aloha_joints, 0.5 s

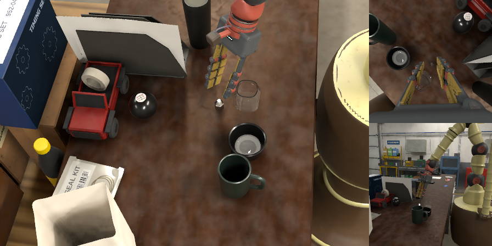R joints -3 -2 15 132 41 25 97, 452 96 102, 24 28 -93, 76 -65 0, 38. Torso joints 266. Camera 341 805 1149, 15 -49 -86, -98 -15 -9
[-0.045, -0.031, 0.264, 2.310, 0.718, 0.428, 1.686, 0.29, 0.266]

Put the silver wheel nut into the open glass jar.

[-0.048, 0.006, 0.412, 2.245, 0.935, 0.345, 1.456, 0.29, 0.266]
